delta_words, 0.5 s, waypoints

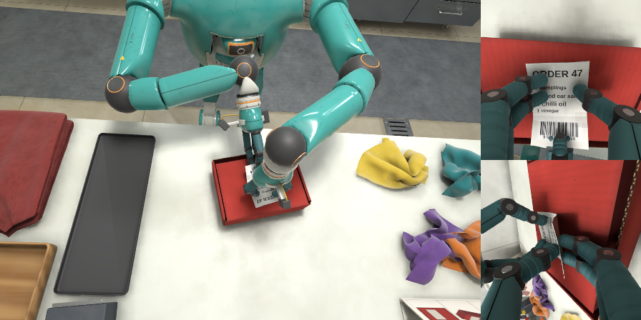R 91 635 297, 21 63 -75, -17 78 60, 0, tips 0 -9 145, 12 5 147, -12 7 146. L 110 647 228, 0 100 -1, -97 0 -23, 29, tips 0 23 145, 12 -24 147, -12 -23 146. Base. Camera 742, 6 90 43, 100 -7 0

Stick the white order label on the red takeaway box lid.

R right 0 tipaway 0 open 19t500492500i500514499m500512500 L down 8 tipaway 0 open 1t500502501i500501500m500499502 B500500500
